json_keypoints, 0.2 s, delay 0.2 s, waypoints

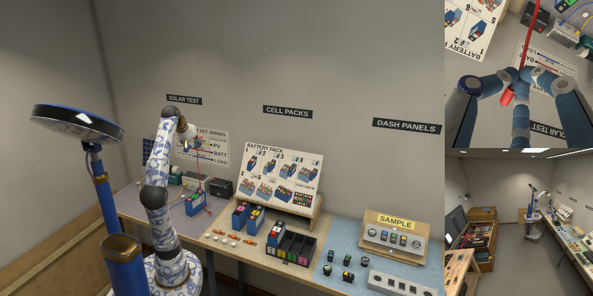R 374 22 511, 62 1 -78, 5 100 5, 0, tips 0 -9 147, 9 5 148, -2 5 146. Base. Camera -686 -726 1114, 78 45 -44, 48 -88 -6
{"arm": {"points": [299.1, 20.9, 605.1, 373.1, 11.6, 510.6, 374.1, 32.0, 511.6], "thumb": [0.0, -9.1, 147.3], "index": [8.7, 4.7, 148.1], "middle": [-1.9, 5.3, 145.7]}, "base": [0.0, 0.0, 0.000]}

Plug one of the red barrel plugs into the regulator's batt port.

{"arm": {"points": [262.0, 63.2, 535.2, 330.7, 56.8, 436.5, 331.5, 76.8, 437.8], "thumb": [0.0, 2.7, 141.3], "index": [-6.9, -3.8, 138.4], "middle": [6.9, -3.6, 138.8]}, "base": [0.0, 0.2, 0.000]}
